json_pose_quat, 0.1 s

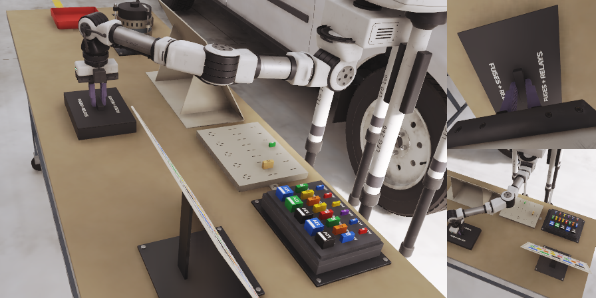R 853 -254 34, -1 0 -100, -100 -1 1, 17. Base. Camera 1095 1029 687, -39 -76 -52, -91 41 9
{"arm": {"position": [0.853, -0.254, 0.034], "rotation": [0.002, 0.711, -0.703, -0.002], "gripper": 0.017}, "base": [0.000, 0.000, 0.000]}

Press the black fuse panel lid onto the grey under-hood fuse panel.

{"arm": {"position": [0.853, -0.254, 0.040], "gripper": 0.000}}
